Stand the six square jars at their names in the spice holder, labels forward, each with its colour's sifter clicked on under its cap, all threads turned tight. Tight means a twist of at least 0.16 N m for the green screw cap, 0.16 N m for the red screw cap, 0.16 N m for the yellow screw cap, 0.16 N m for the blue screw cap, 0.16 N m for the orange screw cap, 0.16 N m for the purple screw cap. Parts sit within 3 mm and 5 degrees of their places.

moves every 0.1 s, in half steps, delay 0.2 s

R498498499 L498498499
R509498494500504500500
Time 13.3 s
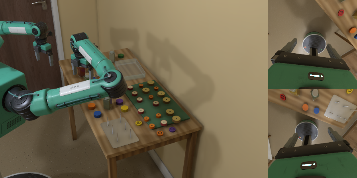C533 R426722610500600500582500442110e473681530 L360731669500600500582500442110e274691700

R528498488500512500500
R560500476500524500500
R591500463500534500500
R610498457500542500500e500526427
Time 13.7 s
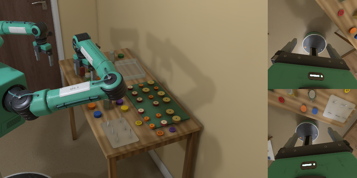C533 R434722608500600500576500434110e474683525 L360731669500600500581500442110e274691700

R616498456500546500500e496522429
R609498459499542497500
R597498462498538499500
R575498472498530499500
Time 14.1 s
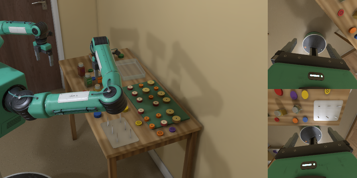C533 R459722599499600501551501414110e473689509 L360731669500600500581500442110e274691700

R549498482499520497500
R523498492501510498500
hold
R498496499
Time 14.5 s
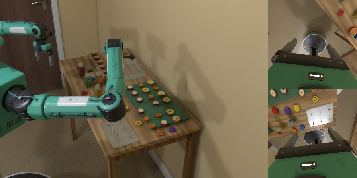C533 R471722595499600500536501407110e473692504 L360731669500600500581500442110e274691700

hold
R497498501
hold
hold
R494496498
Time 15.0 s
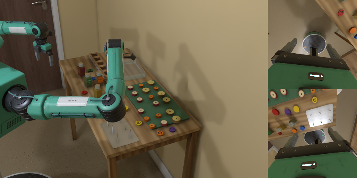C533 R471722595500600501536501407110e473692504 L360731669500600500581500442110e274691700

hold
hold
R497498501
B501499497
B504497488
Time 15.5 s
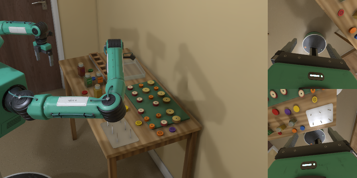C533 R471722595500600501536501407110e473692504 L360731669500600500581500442110e274691700

B509494476
B514490465
B517487454
B520484445
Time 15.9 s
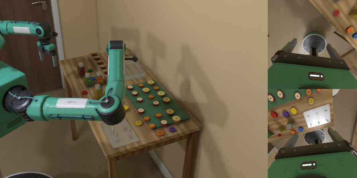C533 R477721586500600501529501404110e474692495 L371731667500600500577500437110e288691704

B522482438
B524480431
B526479427
B527478424
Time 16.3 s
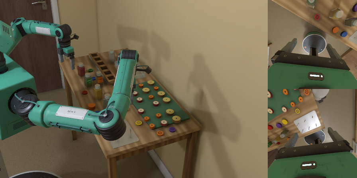C533 R493722557500600501511501401110e472692469 L405731658500600500564500423110e329691709

B527478424
B526478426
B525479429
B523481435
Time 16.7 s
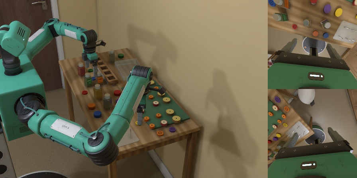C533 R505722519500600501487501401110e464692438 L443731637500600500544500410110e381691705

B521484442
B518486451
B514489461
B510492471
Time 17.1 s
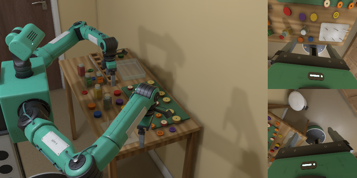C533 R508722488500600501470501405110e453692416 L468731616500600500528500404110e419691694

B506495482
hold
hold
hold
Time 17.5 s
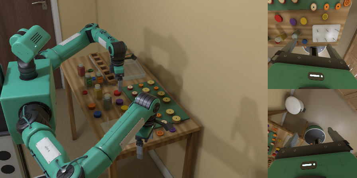C533 R508722478500600501464501407110e448692409 L475731607500600500522500402110e431691688

hold
hold
L494498505500516500500
L487498515500534500460
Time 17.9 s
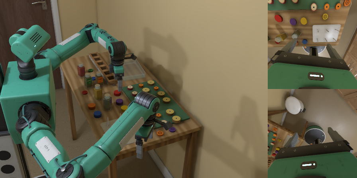C533 R508722478500600501464501407110e449692410 L475731608500600500522500402110e431691688

L479500527500558500460
L472500534500582500460
L469502537500592500479
L468506539500594500500e464522531
